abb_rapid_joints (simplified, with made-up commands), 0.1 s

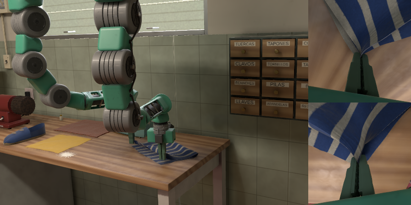R joints -20 -21 21 89 146 107 144, 335 -115 12, 1 0 -100, 38 -92 0, 3. L joints -11 -8 29 65 148 103 90, 436 153 10, 0 -1 -100, -93 -37 0, 2. Torso joints 511. Base. Camera -844 -1056 579, 76 62 -20, 63 -78 -5
T_ROB_R: MoveAbsJ [-20.0,-21.0,20.5,89.1,145.8,106.9,143.6], v10, fine, tool0;
T_ROB_R: g_MoveTo 2.6;
T_ROB_L: MoveAbsJ [-10.6,-8.4,29.4,65.0,148.0,103.5,89.8], v10, fine, tool0;
T_ROB_L: g_MoveTo 1.8;
Set_torso [511.2];
Set_base [0.0,0.0,0.0];

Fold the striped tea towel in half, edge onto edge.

T_ROB_R: MoveAbsJ [-20.1,-21.7,20.5,89.5,145.6,107.1,143.9], v80, fine, tool0;
T_ROB_R: g_MoveTo 0.4;
T_ROB_L: MoveAbsJ [-10.1,-8.8,29.6,65.4,147.6,103.8,89.6], v50, fine, tool0;
T_ROB_L: g_MoveTo 0.0;
Set_base [-0.1,0.0,0.0];
